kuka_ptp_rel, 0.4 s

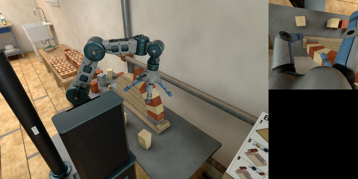R joints 25 98 24 77 23 90 -107, -23 -365 296, 9 15 -98, 76 -65 -2, 88, tips 0 -54 157, 124 0 138, 0 54 157, -124 0 138. Torso joints 591. Base. Camera -572 113 821, 68 -48 -56, -61 -79 -7

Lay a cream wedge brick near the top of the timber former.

PTP_REL {A1 -9.38, A2 17.09, A3 -1.31, A4 15.27, A5 -15.08, A6 -21.76, A7 -17.70}
GRIP(88.9)
